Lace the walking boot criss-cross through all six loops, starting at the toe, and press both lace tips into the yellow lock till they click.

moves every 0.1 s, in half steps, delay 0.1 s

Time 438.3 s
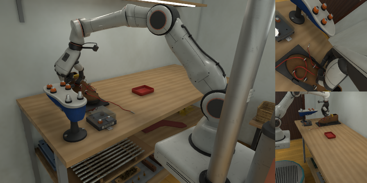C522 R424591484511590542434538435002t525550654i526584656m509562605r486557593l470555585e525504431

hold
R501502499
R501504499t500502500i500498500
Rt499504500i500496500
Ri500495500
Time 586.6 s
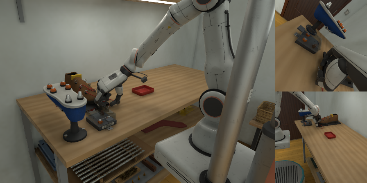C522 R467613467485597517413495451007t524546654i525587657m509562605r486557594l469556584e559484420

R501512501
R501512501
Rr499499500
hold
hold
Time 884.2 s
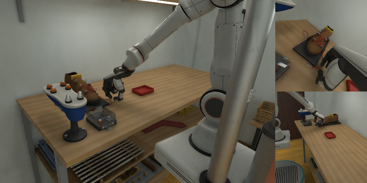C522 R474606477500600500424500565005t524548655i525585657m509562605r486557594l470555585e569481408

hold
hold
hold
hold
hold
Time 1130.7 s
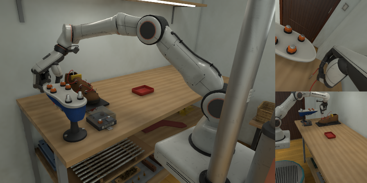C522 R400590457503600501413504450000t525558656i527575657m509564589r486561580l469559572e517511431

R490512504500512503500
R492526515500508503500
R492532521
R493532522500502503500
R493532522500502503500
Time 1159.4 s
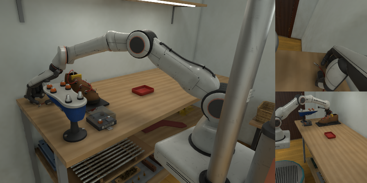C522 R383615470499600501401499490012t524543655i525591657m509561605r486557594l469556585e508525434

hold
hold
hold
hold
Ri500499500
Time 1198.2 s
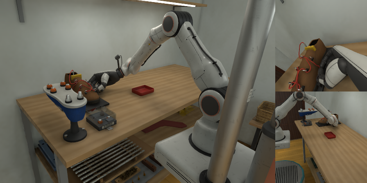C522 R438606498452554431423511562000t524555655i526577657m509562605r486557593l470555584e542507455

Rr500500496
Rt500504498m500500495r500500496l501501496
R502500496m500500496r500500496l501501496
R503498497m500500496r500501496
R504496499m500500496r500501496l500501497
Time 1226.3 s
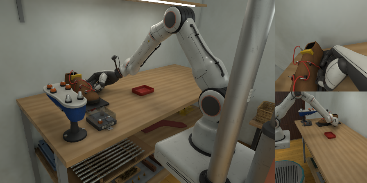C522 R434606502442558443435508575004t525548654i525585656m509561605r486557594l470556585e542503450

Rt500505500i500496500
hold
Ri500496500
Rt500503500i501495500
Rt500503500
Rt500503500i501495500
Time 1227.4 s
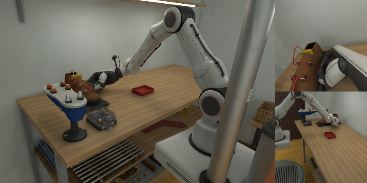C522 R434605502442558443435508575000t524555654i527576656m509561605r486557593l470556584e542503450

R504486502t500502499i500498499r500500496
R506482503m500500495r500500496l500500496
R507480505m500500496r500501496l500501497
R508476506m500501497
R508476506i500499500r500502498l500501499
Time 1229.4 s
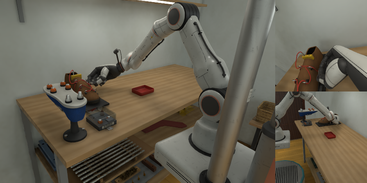C522 R436598504442558443435508575000t524557654i526575656m509562596r486559586l470557578e545500448

R501504499t500496500i499504500m500500503r500500503l500499502
R501510499500502503500t500492501i499509500m500498506r500497505l501498506
R501514499498502504500t500491501i499510501m500498506r500497505l500499506
R501516499498502504500t500494500m499499504r500499504l501499503
R500516497498504504500m499501503l500500502
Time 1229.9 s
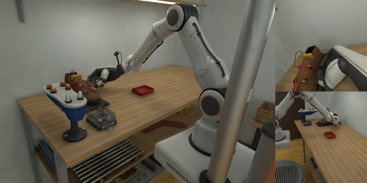C522 R436601504440556443435507576004t524548655i525586657m509560603r486556592l470555584e545502450

R500514494498504504500r500501502
R499514493497502503500m500501502
R497512494499500501500m500501501
R496510496
R497504497
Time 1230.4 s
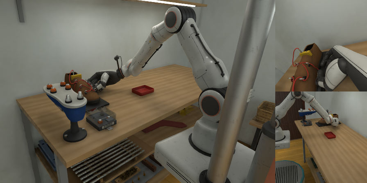C522 R435605503438554443436507577006t524547654i525587657m509561605r486557594l470555585e543504451

R500502497
hold
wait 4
R500498497
hold
hold
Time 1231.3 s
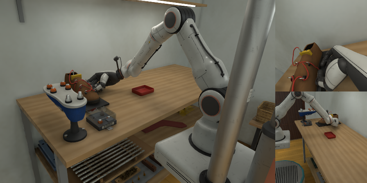C522 R434605502438554443436507577006t524547654i525587657m509562605r486557594l470555585e543504451

hold
R500498497501500501500t500501500i500498499l501500499
R500500494504500502500t500504499i500496498m500500497r499501497l501501497
R500500492506500503500t500501500i500498499m500501500r499500500l500500499
R499502490t500502499i500497499m500500498r500500498l500500499
R499502493503500500500t500499501i500501501m500500502r500500502l500499502
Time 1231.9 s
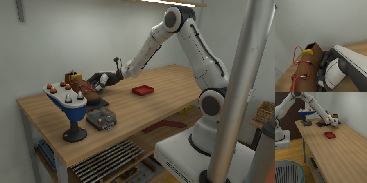C522 R434606501437555445436504577002t525549654i525584656m509562604r486557593l470556583e543503450

hold
hold
R499502499497492500500t499498501
R499502499496486498500
R499502499499490499500
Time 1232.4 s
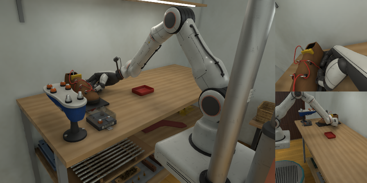C522 R434606501441555441432506573003t525548654i526585656m509561605r486557594l469555585e542505452

R500500497500496500500t498499501
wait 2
R500500497i499500501
R501500499t499503500i500498500
Rt499505500i500495500
R501500499
Rt500505499i501495500
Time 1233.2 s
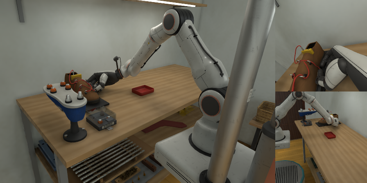C522 R434606501442555440431506572001t525550655i526582657m509561605r486557594l469555585e542505452

Ri501495500
Rt499504499i500495500
Rt499503500i500495500
Rt499503500
Rt499499500i500499500
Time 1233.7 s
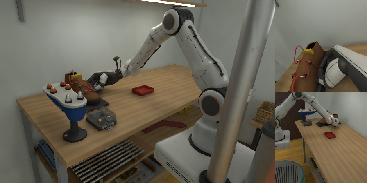C522 R434606501442555440431506572000t525555655i526576657m509561605r486557594l469555585e542505453

R500500497t500501498i501498498m500500499r500500498l501501498
Rt500503498i501497498m500500495r500500496l501501496
R501498499r500500496
R503496500m500500495r500500496l501501496
R504494502i500496499m500500496r500500496l501501496
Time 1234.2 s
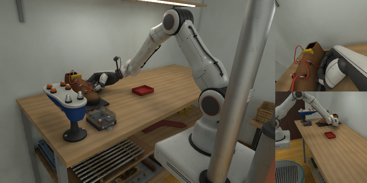C522 R434606501442555440431506572000t525555654i527576656m509561600r486557590l470556581e542505453

R506490503m500500496r500501496
R507486505m500500496r500501496l500501497
R507482505m500500496r500501496l500501497
R507482505
R506484503i501497498m500501497r499502498l500501498
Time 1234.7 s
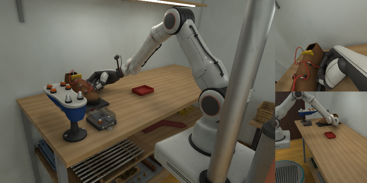C522 R435603502442555440431506572000t525554655i526576657m509562594r486558584l470558576e543504452

R504488502
R504490502
hold
hold
hold
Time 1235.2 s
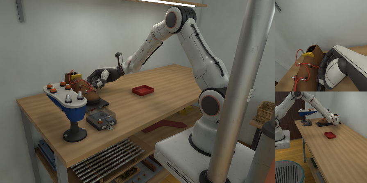C522 R436601503442555440431506572000t525554654i527576657m509563591r485559582l469559574e544504451

R501490499502498496500
R500482500505496490500
R500468500508494485500
R501460501510494478500
R500456500510498475500
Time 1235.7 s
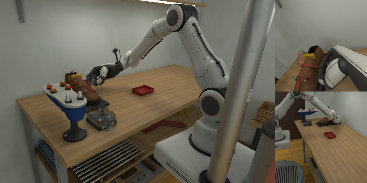C522 R436596503451563441429510570000t525554654i527576657m509563591r485559582l469559574e545500448

R497458500510504475500
R496466496507514475500
R496474493504522475500
R495476491505526476500
R493476490505530476500
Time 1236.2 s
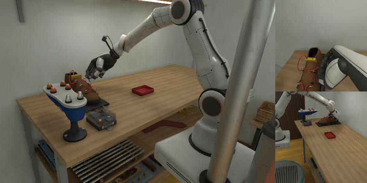C522 R435588503459577451444522580000t525554654i527576657m509563591r485559582l469559574e547494437

R493478490505530476500
R493480490504530478500
R493482490502530479500
R493486490504530480500
R492490488504534483500
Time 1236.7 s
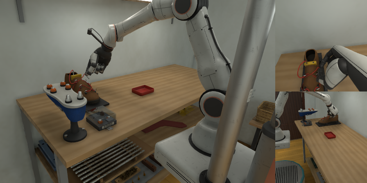C522 R433583502462585465475527593000t525554654i527576657m509563591r485559582l469559574e546490429

R492494488502536485500
R492494488501536486500
R492494488501534486500
R494496487504534486500t501504498m500501500r500501499
R492498488504536486500
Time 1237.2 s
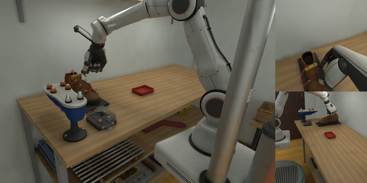C522 R431582500463590480510526596000t525554654i527576657m509563591r485560582l469559574e541491425

R492498488503536489500
R492500491505536490500
R492502491506534492500
R493504493507530493500
R496504493506524495500
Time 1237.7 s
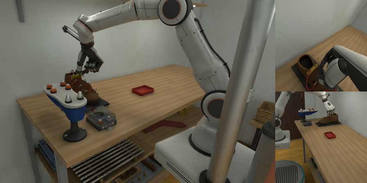C522 R428581499465594497543519588000t525554654i527576657m509564591r486560582l469559574e532496424

R499504496502516496500
hold
hold
R503498497500500500500
hold
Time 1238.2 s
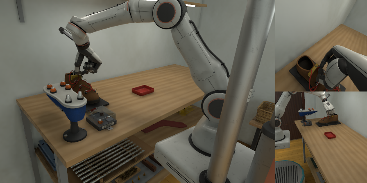C522 R427582499467594501550517585000t525554654i527576657m509564591r486560582l469559574e529498424

hold
R503500503497500497500
R503502503495502494500
R504506504493504493500
R505508506492504491500
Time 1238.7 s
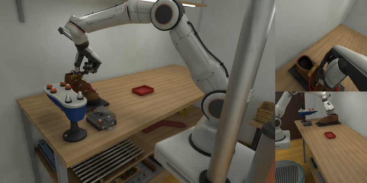C522 R428583499470595498552518584000t525554654i527576657m509564591r486560582l469559574e527500425

R505508506489502491500
R506508503489502494500
R506504500493502498500
R506500500497502500500
hold
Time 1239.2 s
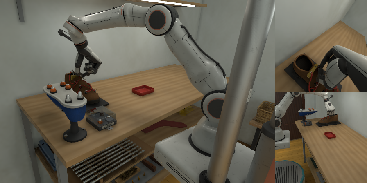C522 R429585500475596492555521581000t525554654i527576657m509564591r486560582l469559574e523504428

R503500500
hold
hold
R504498499497498500500
R506500500494498500500
R507502499491496502500
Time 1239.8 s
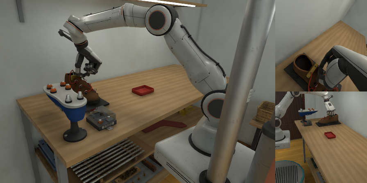C522 R429585500475596490554522581000t525554654i527576657m509564591r486560582l469559574e523504429

R509504498489492502500
R509504498486490502500
R509504498484490501500
R507504499482490501500
R506502500480490502500
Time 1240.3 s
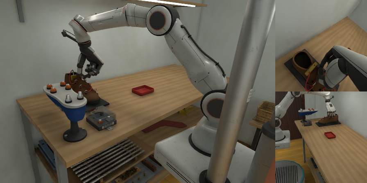C522 R431587499476594474547534581000t525554654i527576657m509564591r486560582l469559574e524505432

R506502500479488500500
R507502502479488500500
R506502500479488500500
R506502500479490500500
R506502500479490500500
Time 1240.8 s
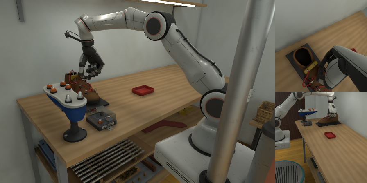C522 R432588497480587454539550577000t525555654i527576657m509564591r486560582l469559574e522511440

R506502500480492499500
R506500500486494499500
R504500499489496499500t499502500i500497499
Rt499502500
hold
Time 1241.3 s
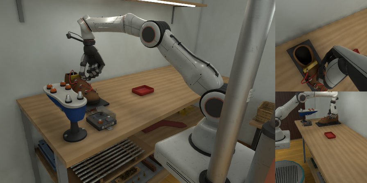C522 R433588497483580443535559572000t526556654i527574656m509564591r486560582l469559574e519518445

hold
hold
hold
hold
hold
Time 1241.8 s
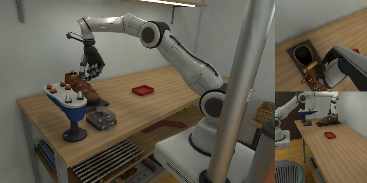C522 R433588497483580443535559572000t526557654i527574656m509564591r486560582l469559574e519518445

hold
hold
hold
hold
hold
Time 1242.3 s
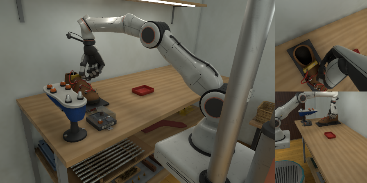C522 R433588497483580443535559572000t526557654i527574656m509564591r486560582l469559574e519518445

hold
hold
hold
hold
Rt499501499
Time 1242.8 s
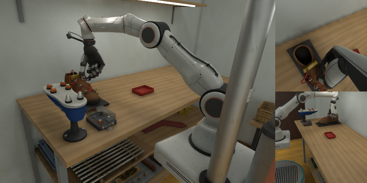C522 R433588497483580443535559572000t526557654i527574656m509564591r486560582l469559574e519518445

Ri501498498
Ri501498499
Rr501500500
hold
Ri500498499
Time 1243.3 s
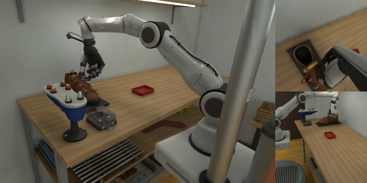C522 R433588497483580443535559572000t526556653i527574656m509564591r487560582l469559574e519518445

Rr499500500
Rt499502500
hold
hold
hold
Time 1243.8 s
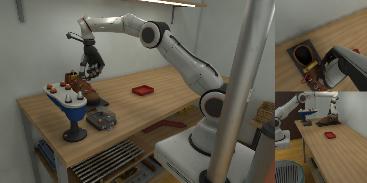C522 R433588497483580443535559572000t526557653i527574656m509564591r486560582l469559574e519518445

hold
hold
Rt499501500
hold
Rr500500499
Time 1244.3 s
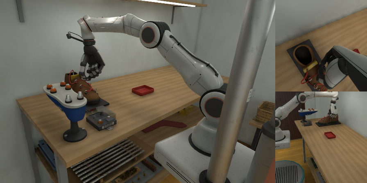C522 R433588497483580443535559572000t526556653i527574656m509564591r486560582l469559574e519518445

Ri500499499
Rt499501499
hold
Rl500499500
Rt499501500
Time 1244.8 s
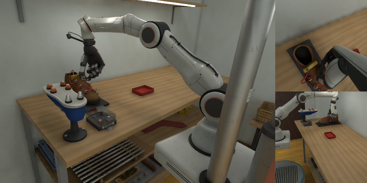C522 R433588497483580443535559572000t526556653i527574656m509564591r486560581l469559574e519518445

hold
hold
Rl500501500
hold
hold
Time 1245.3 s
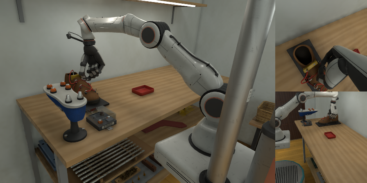C522 R433588497483580443535559572000t526556653i527574656m509564591r486560581l468559574e519518445

hold
hold
hold
hold
Rl501500500
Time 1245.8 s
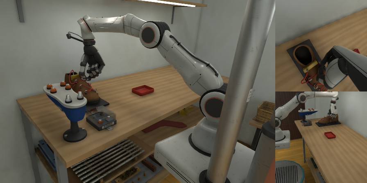C522 R433588497483580443535559572000t526556653i527574656m509564591r486560581l468559574e519518445

hold
hold
hold
hold
hold
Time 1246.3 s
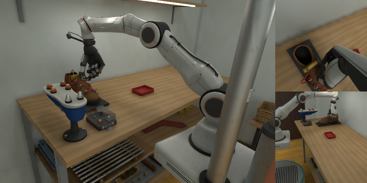C522 R433588497483580443535559572000t526556653i527574656m509564591r486560581l469559574e519518445

hold
hold
hold
hold
hold
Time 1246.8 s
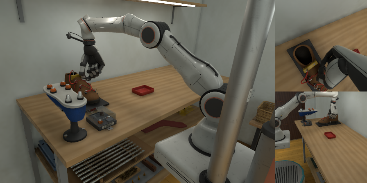C522 R433588497483580443535559572000t526556653i527574656m509564591r486560581l469559574e519518445

hold
hold
hold
hold
hold
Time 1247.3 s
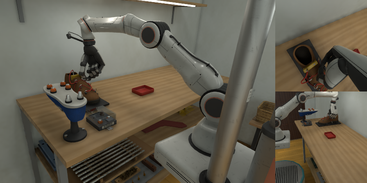C522 R433588497483580443535559572000t526556653i527574656m509564591r486560581l469559574e519518445

R506496500
R507494502r500501500
R508490503t499498500i500502500m500500503r500499503l500499502
R511488503t499493501i499509501m500499507r500498506l501497507
R517488504t499490502i498512501m499499512r500498510l501496507
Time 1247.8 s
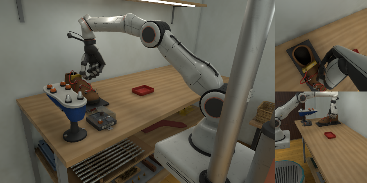C522 R434587498483580443536559572000t525554654i527578656m509563595r486559584l469557577e520517445

R522488504t499492501i498510501r500499508l501498507
R524490503t500496500i499505500m500499505r500499506l501500505
R524494500m500500502r500500503l501500502
R520498498m500500502l500500501
R514496498
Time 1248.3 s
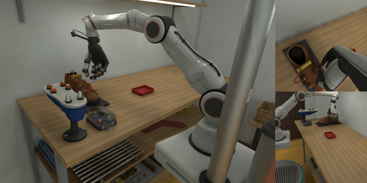C522 R439585498483580443535559572008t524546654i525588657m509562605r486557594l470555584e524512444

R508496500t500501500
Rl501500500
hold
hold
hold
